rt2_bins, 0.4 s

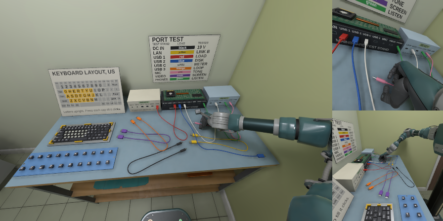R 552 -257 1, 12 24 -96, 90 -43 0, 10, tips 18 29 106, 18 65 108, 7 44 74, -10 40 66, -21 39 59. Base. Head -4 45. Camera 134 -10 565, 70 -5 -71, -7 -100 0

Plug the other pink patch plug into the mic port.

0 132 137 122 128 129 137 227 128 128 128 128 128 128 128 128 128 128 128 128 128 128 128 128 128 128 128 128
